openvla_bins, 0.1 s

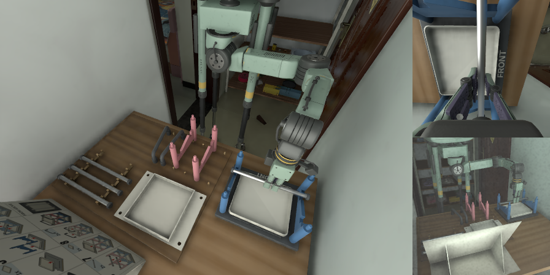R 213 145 606, 0 66 75, 40 -69 60, 14. Base. Camera 643, 0 -66 -75

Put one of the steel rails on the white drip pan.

128 128 129 128 127 127 0 128 128 128
